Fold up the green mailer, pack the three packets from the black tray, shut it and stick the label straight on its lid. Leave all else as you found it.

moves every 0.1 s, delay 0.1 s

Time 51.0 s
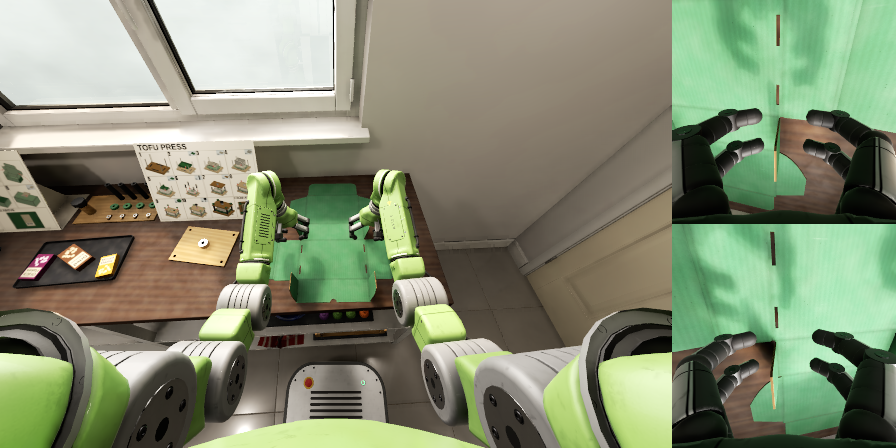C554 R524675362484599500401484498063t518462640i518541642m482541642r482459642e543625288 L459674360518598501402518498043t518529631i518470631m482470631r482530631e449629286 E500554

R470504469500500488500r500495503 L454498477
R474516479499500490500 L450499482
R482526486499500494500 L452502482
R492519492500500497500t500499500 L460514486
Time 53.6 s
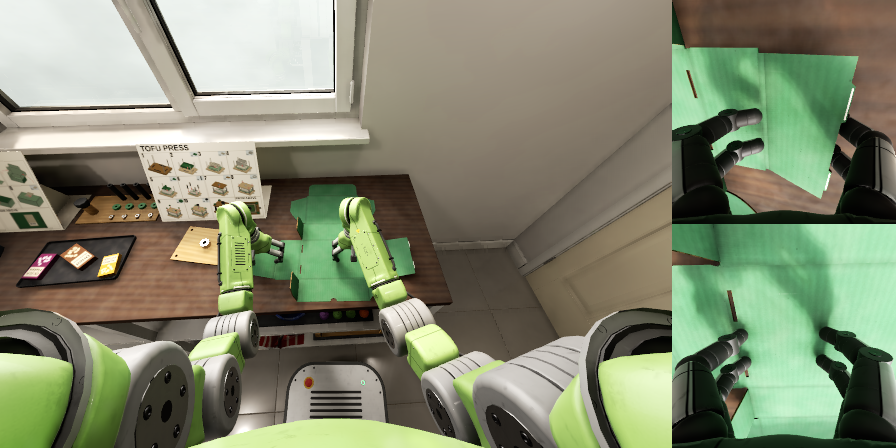C554 R512687352499600501400499498079t518452646i518547646m482547646r482451646e537632279 L440689349518598500402518499043t518530631i518470631m482470631r482530631e444637274 E500554

L522472502
Ri500501502r500504502 L524467502
Rm500502501 L527468502
L531472502
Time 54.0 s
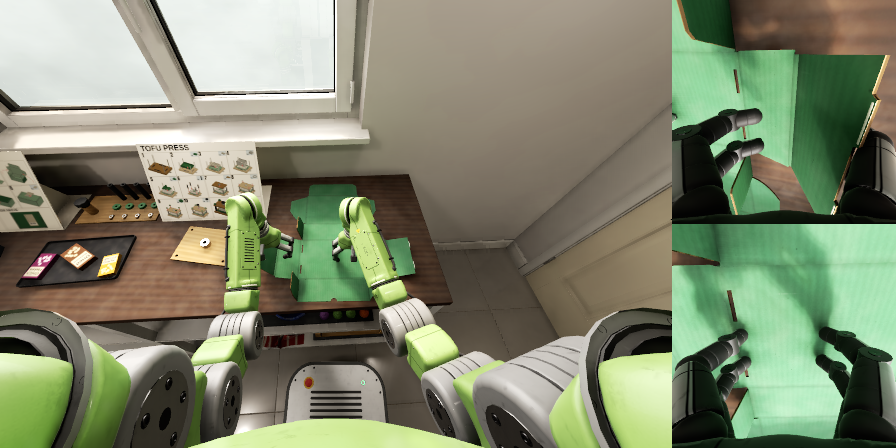C554 R512687352500600501400500498079t518452646i518547646m482547646r482451646e537632279 L450679349517599501402517499044t518531631i518470631m482470631r482531631e447635275 E500554

Rr500505501 L534477502r500498500
Ri500502501 L537482502499500498500
Rm500502500r500505502 L538487502499500496500
L539495502499500496500
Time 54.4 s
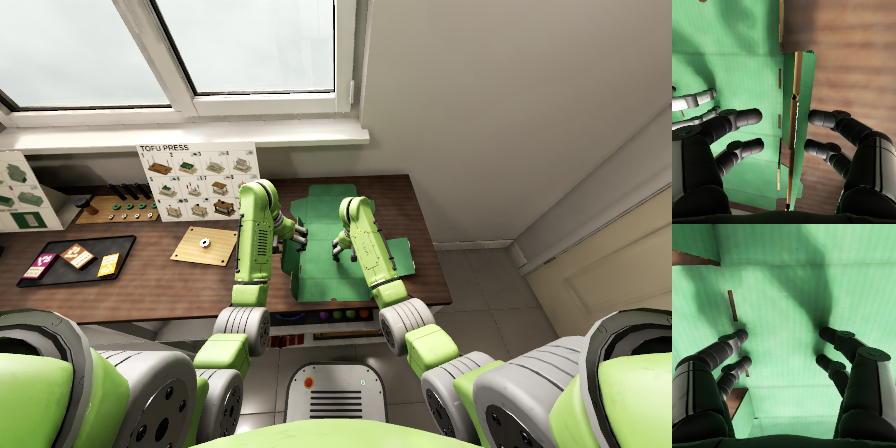C554 R512687352499600501400499498079t518452646i518547647m482547647r482451646e537632279 L463668349518598500402518499044t518531631i518470631m482470631r482530631e450632277 E500554

Rm500502500r500505502e500504498 L540502502500500496500t500498499r500499499e510500501
L540506502500500497500
L537507502500500497500
L524505502r500499500
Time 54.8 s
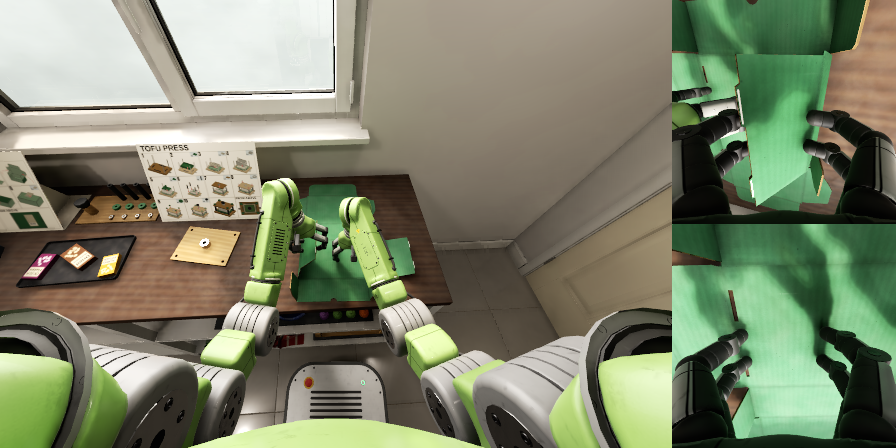C554 R512687352500600501400500498079t518452646i518548646m482548647r482452647e537632279 L480668349522597500403522499042t518529630i518470631m482470631r482530630e455632278 E500554

L507500501t500501501
L490486501500500500500
Rr500505501 L478474502500500502500
L470470502500500504500
